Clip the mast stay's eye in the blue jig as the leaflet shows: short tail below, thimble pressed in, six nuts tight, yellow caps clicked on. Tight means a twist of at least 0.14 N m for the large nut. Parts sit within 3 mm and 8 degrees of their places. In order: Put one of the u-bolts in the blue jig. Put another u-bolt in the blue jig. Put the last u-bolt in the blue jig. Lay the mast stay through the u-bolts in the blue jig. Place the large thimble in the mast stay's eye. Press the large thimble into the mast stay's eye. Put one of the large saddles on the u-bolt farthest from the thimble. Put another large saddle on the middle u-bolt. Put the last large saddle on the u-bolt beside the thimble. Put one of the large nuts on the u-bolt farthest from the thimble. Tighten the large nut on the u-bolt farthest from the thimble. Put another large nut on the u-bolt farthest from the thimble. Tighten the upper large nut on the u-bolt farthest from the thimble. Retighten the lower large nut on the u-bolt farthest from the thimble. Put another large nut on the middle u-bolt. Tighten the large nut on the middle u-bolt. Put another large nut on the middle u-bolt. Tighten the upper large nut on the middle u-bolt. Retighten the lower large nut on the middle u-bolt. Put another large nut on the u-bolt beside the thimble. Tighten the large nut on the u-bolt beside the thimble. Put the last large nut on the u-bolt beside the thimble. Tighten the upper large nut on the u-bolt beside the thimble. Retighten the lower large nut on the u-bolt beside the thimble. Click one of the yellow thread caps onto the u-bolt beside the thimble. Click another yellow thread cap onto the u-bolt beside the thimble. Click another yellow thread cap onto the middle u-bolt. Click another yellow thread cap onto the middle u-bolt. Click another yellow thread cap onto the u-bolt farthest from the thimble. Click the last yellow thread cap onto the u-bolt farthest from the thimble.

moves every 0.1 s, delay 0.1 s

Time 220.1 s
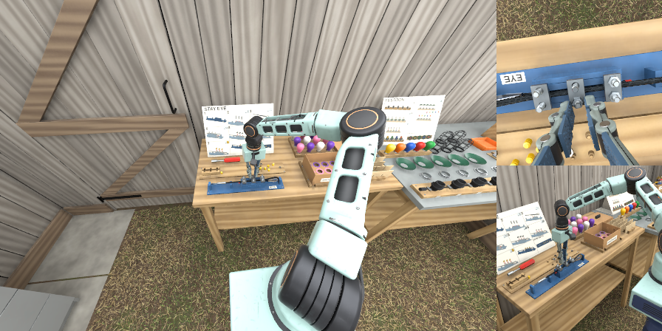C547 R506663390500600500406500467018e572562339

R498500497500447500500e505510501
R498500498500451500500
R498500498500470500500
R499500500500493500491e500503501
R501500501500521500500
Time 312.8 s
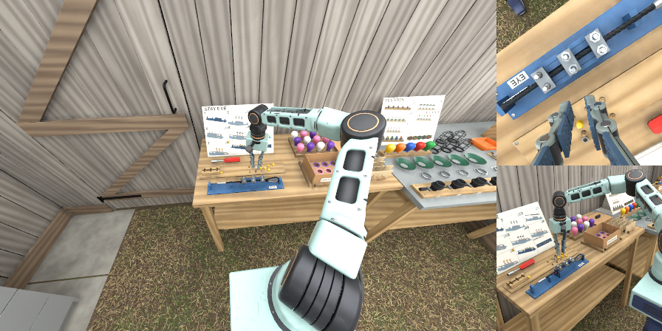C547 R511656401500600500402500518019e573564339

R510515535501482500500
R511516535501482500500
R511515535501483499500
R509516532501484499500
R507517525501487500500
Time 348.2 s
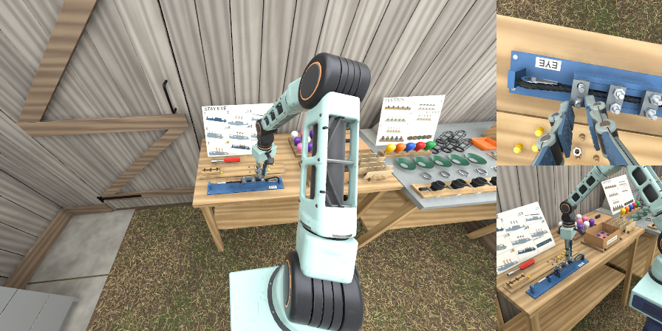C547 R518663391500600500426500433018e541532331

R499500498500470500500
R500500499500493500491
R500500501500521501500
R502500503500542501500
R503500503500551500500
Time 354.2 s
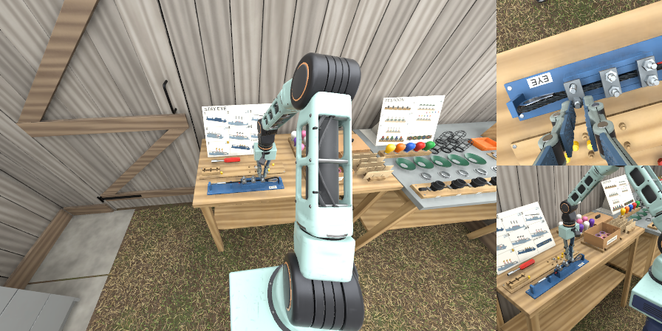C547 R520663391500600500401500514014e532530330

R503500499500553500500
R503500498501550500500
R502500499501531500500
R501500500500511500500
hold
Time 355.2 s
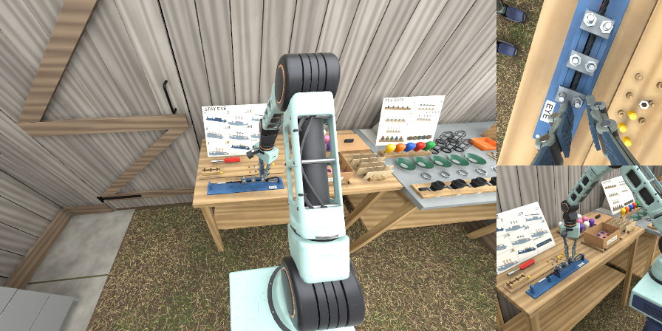C547 R521663391500600500422500563018e529530330

R496500501500447500500
R496500501500446500500
R497500499500447499500
R497500498500447499500
R496501498500448500500
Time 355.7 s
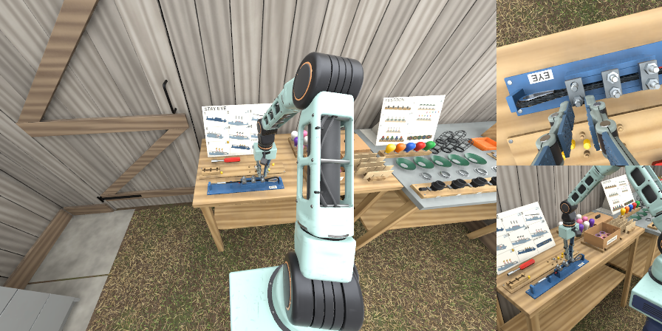C547 R519663391500600500403500477018e536531331

R497500498500446500500
R498500497500449500500
R499500498500470500500
R500500500500493500491
R500500501500519500500
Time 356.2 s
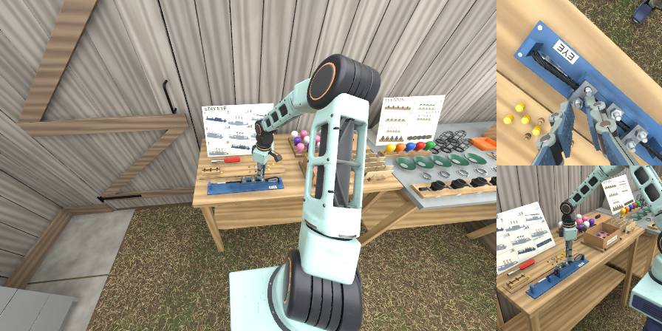C547 R518663390500600500454500411018e544533331

R501500502500540500500
R502500503500548500500
R503500503500550501500
R503500502500549501494e489498499
R503500501500549500500
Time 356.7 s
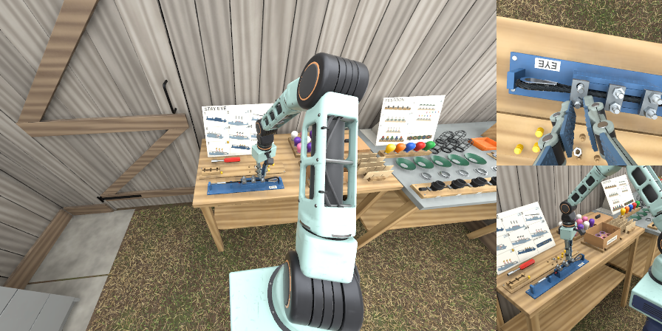C547 R519663391500600500405499468014e536531331

R503500501500548500500
R503500500500546500500
R502500500501529500500
R501500500501510500500
hold
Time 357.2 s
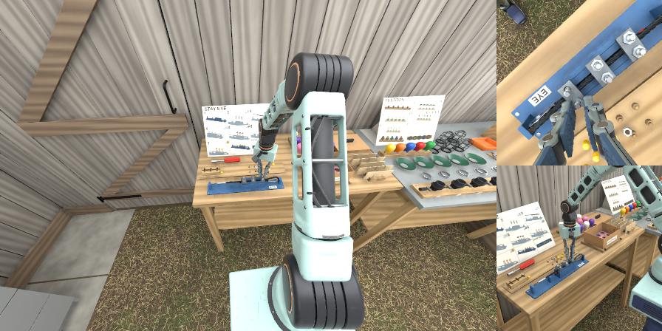C547 R520663391500600500407500538014e530530330

hold
R500500501500500500510
R500500501500500500505
hold
hold
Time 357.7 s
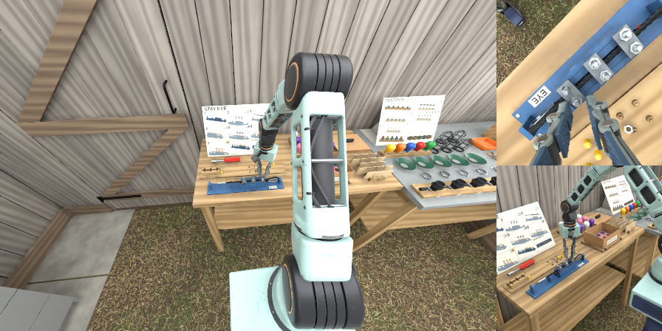C547 R520663391500600500408500538019e530530330

hold
hold
R500491500
R500482500500499500500
R499479504500496500500
R497483509500492499500
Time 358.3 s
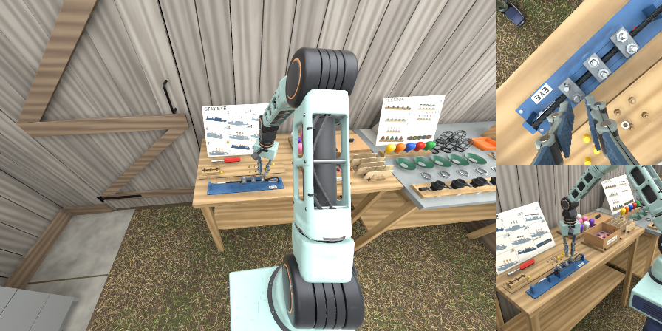C546 R520657392500600501407499536019e531527328

R495494515499487499500
R493505518499483500500
R494510521500482500500
R494509520501482500500
R493508520501482500500
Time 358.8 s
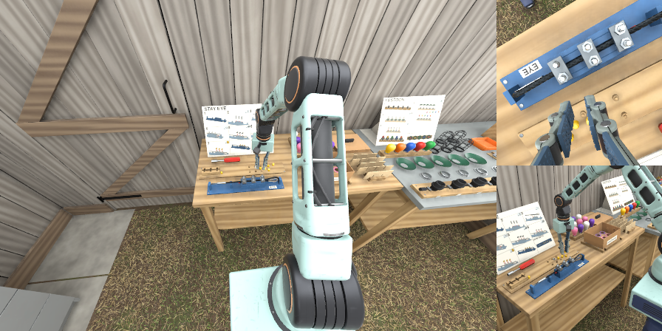C547 R517658401500600500400500507019e532534333

R493509520500482500500
R493509521500482500500
R494509520500482500500
R494508520501482500500
R494509520501483500500
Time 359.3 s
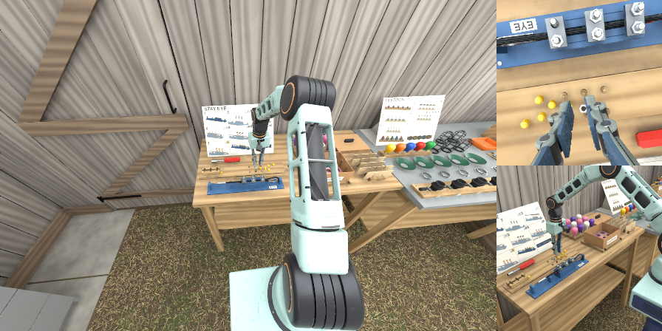C547 R513663412500600499404500472019e532545341

R494511516501486500500
R495512512501489500500
R498508507501494500500
R500503502500498500500
R500500500
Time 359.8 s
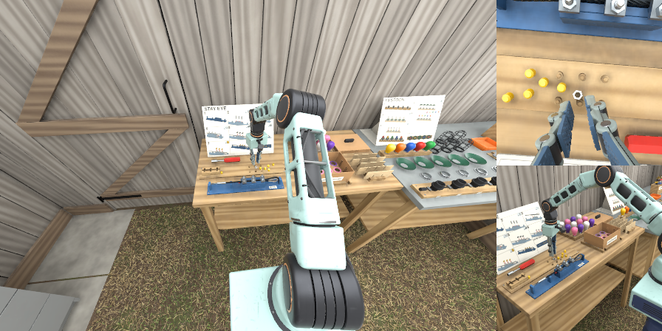C547 R512667418500600500410500457019e532552345

hold
R500501500
R501508499501500500500
R501515498
R501516498
R500513499
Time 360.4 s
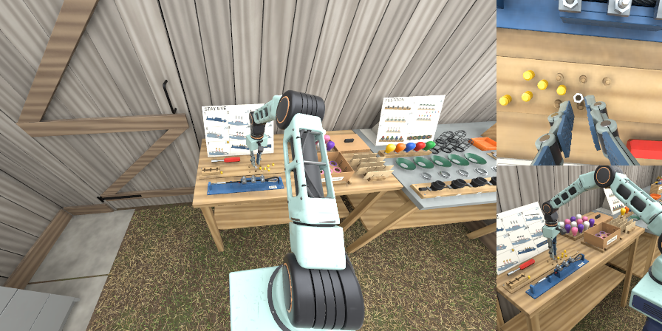C547 R512671417500600500410500457019e532554346

R500509500
R500506500
R500503500
hold
R500500500500500500481
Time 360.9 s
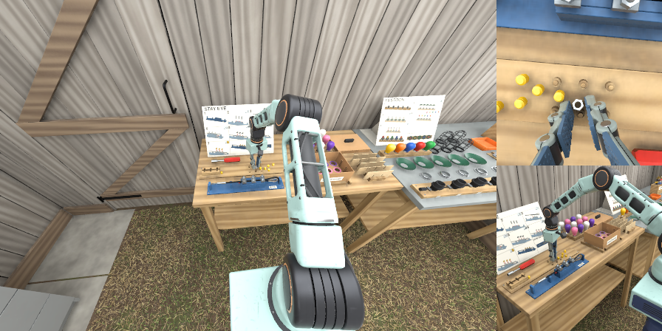C547 R512675417500600500410500457019e532556347

hold
hold
hold
hold
hold
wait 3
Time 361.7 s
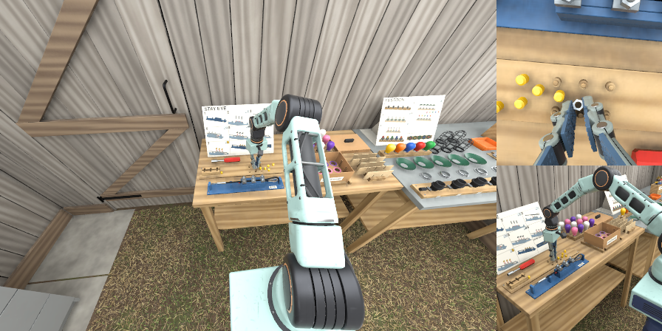C547 R512675417500600500410500457012e532556347

hold
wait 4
R499490499
R497481498
R487482493
R475492487
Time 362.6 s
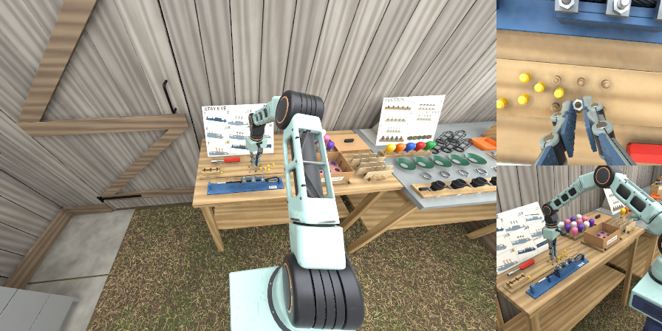C546 R511670417500600501410500457012e531553346

R464502481e485492496
R462508480
R473511486
R486512493499500501500
R496510497
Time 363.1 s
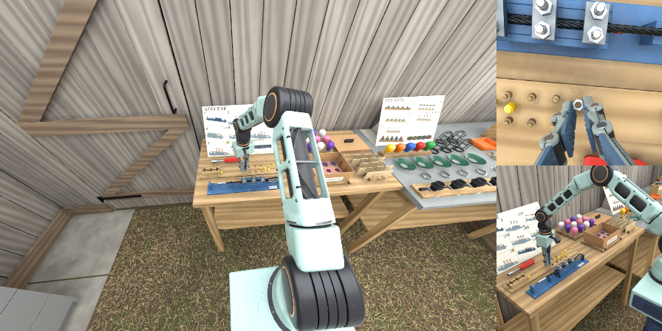C547 R495673408501600501410501457012e524549344

R499507500
R500504500
hold
R500501500
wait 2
R500501500500500500510
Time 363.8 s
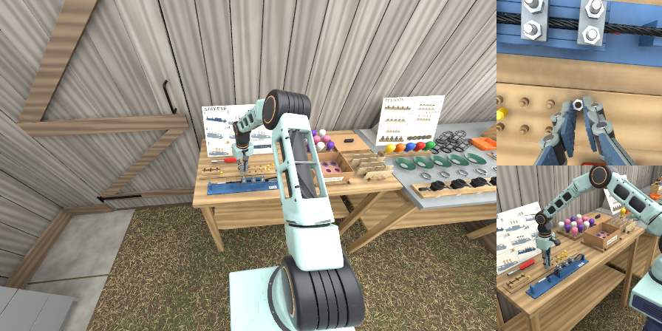C547 R494675408500600500410500457012e523552345

R500501500500500500507
hold
hold
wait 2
R502500497
R503500493501500499500
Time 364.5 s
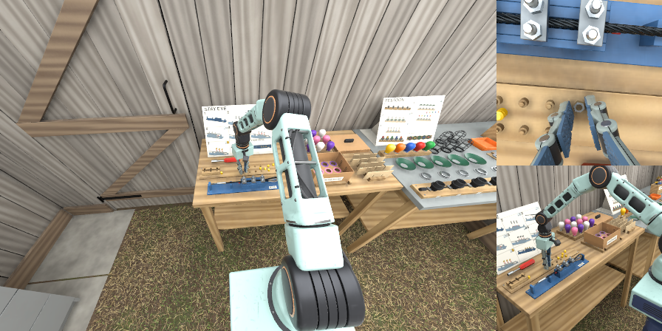C547 R494676408500600500410500457019e523551344

hold
R500500499
hold
R500501500500500500481
R500500500
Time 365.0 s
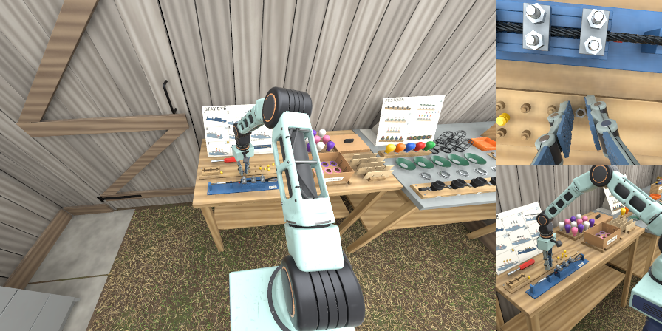C547 R495676406501600501410501457019e523550344

hold
hold
hold
hold
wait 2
R506488495499502500500
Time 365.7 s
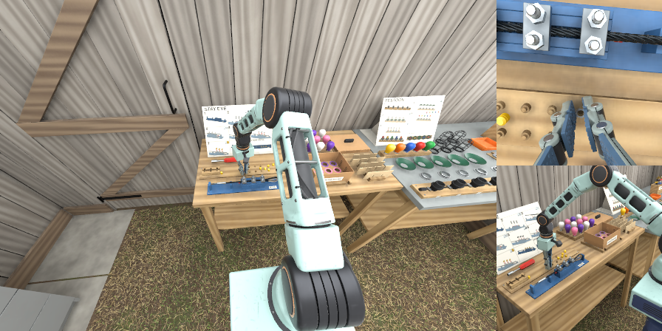C547 R495676406501600501410501457012e523550344

R514475488499505500500
R524469481500510501500
R531470475500513500500
R533471474499514500500
R533472473499514500500
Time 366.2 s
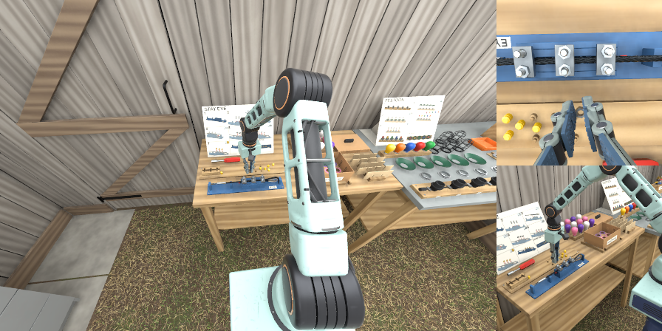C547 R504664398500600501405500469012e528536335

R532475474499513500500
R528481478499511500500
R516497487498507500500
R506511495
R501512500
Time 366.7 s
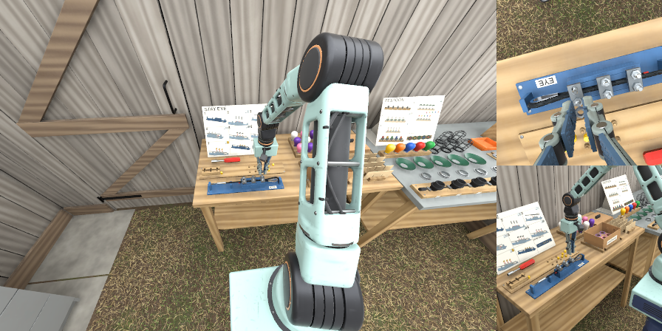C546 R519654386500600500400500490012e535525325

hold
R500500500
hold
hold
hold
